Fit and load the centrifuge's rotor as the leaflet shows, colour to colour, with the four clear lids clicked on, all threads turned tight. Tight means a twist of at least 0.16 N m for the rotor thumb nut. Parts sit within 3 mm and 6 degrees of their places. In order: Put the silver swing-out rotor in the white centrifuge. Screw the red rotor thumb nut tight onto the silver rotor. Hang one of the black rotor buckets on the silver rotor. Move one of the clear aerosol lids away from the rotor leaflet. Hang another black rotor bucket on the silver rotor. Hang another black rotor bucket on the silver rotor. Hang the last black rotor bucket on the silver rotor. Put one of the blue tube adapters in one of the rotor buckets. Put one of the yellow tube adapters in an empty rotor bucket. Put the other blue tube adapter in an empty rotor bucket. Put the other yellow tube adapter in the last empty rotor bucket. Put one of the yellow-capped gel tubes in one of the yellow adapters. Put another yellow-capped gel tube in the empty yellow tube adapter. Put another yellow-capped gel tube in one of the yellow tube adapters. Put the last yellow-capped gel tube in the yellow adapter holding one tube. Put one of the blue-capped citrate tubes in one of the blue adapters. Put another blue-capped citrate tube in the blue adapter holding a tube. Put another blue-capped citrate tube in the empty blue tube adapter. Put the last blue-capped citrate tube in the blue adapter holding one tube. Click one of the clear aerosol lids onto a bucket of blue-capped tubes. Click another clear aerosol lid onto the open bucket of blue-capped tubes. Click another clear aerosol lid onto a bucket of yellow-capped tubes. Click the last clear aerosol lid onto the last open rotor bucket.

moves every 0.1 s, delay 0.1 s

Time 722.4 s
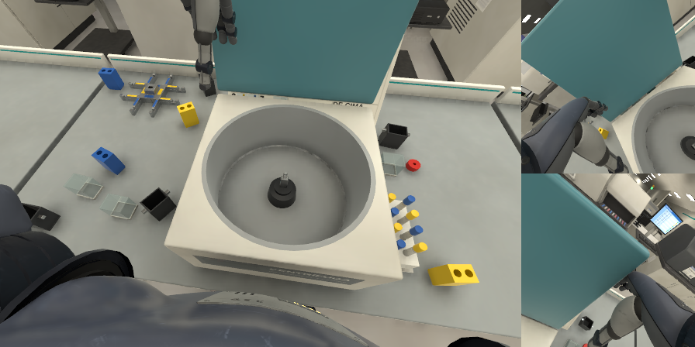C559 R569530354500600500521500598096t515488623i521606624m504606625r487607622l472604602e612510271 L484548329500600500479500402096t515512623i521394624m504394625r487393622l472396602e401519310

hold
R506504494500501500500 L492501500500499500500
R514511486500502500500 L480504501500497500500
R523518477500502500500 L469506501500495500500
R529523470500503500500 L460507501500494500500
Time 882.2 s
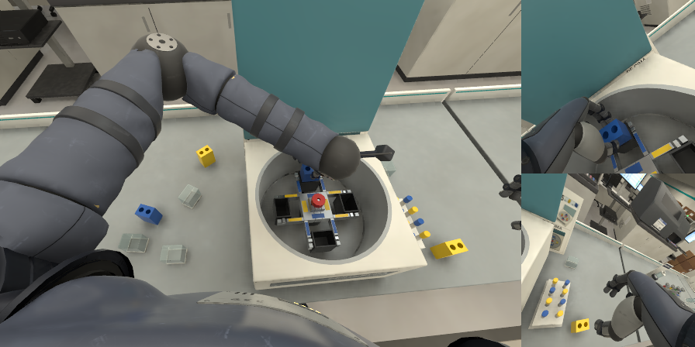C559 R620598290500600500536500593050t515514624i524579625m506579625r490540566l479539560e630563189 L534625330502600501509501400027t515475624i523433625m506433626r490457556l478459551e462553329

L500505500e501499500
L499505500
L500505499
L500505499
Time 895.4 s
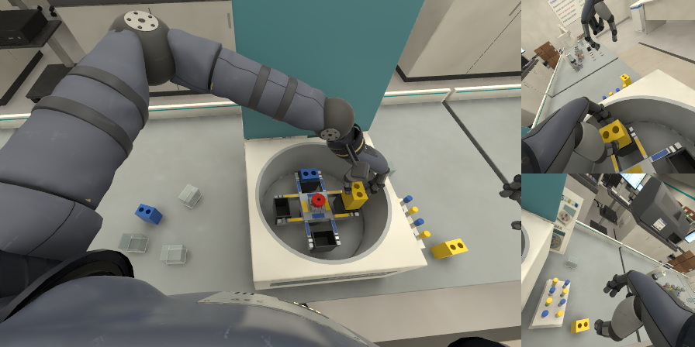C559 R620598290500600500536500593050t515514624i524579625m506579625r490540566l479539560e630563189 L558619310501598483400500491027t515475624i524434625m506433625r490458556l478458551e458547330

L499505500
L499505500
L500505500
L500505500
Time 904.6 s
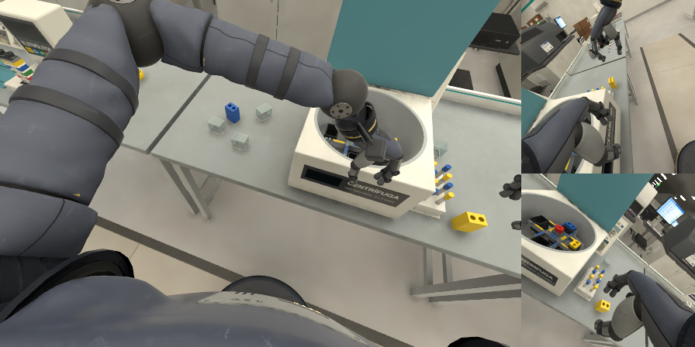C558 R621598290500600500536500593050t515514624i524579625m506579625r490540566l479539560e630563191 L559605311501599483400499491043t515482624i524425626m506424625r490460566l478461560e457539331

L503503506 B549498445
R503502503 L503502503 B550498445
B545498450
B533499462
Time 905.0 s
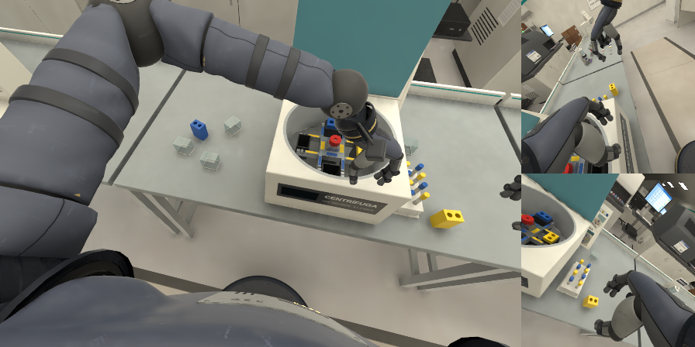C559 R621598289500600499536501593050t515514624i524579625m506579625r490540566l479539560e629563188 L558605310501598483400499491043t515482624i524425626m506424625r490460566l478461560e457538328

R498498496 B516499481
hold
L497498497
R497498498
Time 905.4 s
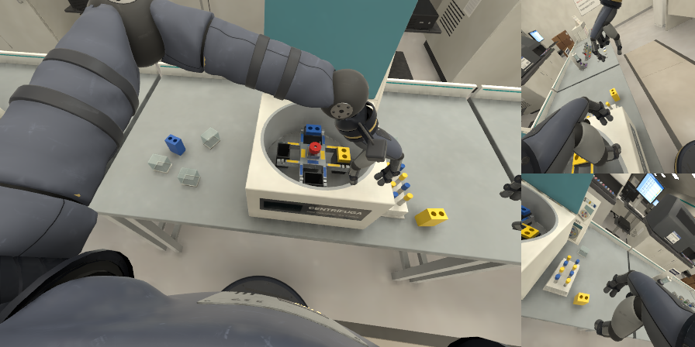C559 R620598289500600499536501593050t515514624i524579625m506579625r490540566l479539560e629563188 L558605310500598483400499491043t515482624i524425626m506424625r490460566l478461560e456538329

hold
hold
hold
hold
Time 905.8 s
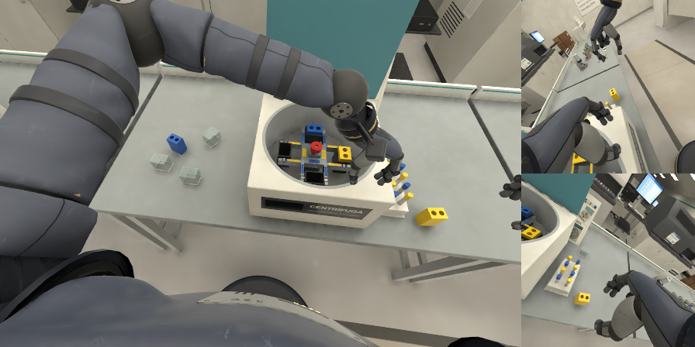C559 R620598290500600500536500593050t515514624i524579625m506579625r490540566l479539560e629563189 L558605310501599483400499491043t515482624i524425626m506424625r490460566l478461560e457538329

hold
hold
L488500507500496500500t500501500i500498500m500498500 B500500500
L475499514501492500500t500505500i500495500m500495500
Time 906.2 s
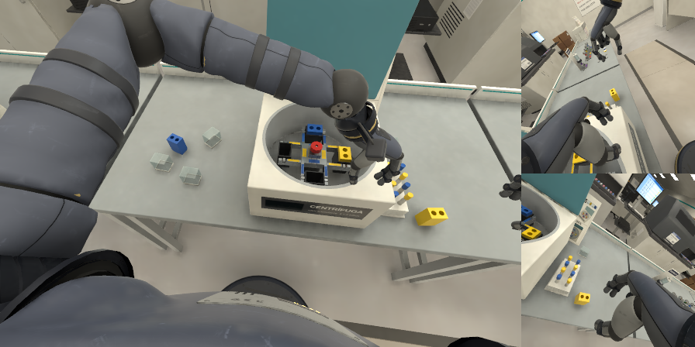C559 R620598290500600500536500593050t515514624i524579625m506579625r490540566l479539560e630563189 L559605310501599483400499491043t515482624i524425626m506424625r490460566l478461560e457538330

L463499519501488500500
L456500521501486500500e459489498
L453500523502486501500t500501500e457488495
L453501524502486501500
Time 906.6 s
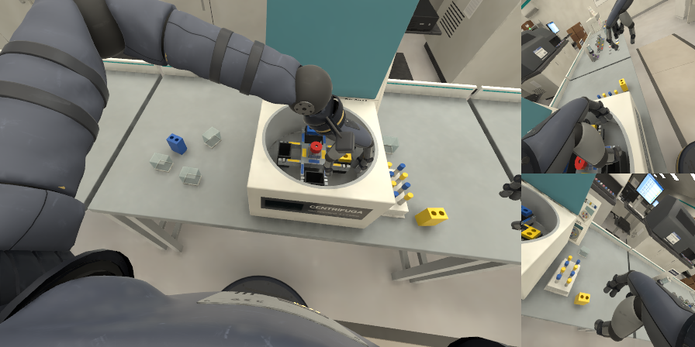C559 R620598290500600500536500593050t515514624i524579625m506579625r490540566l479539560e630563189 L544605318504599485403500474052t515486624i524420626m506420625r490460566l478461560e442535330

L453502524501486501500
L453502524501487501500
L452503523502489501500e457499486
L452504522502491501500e460500484
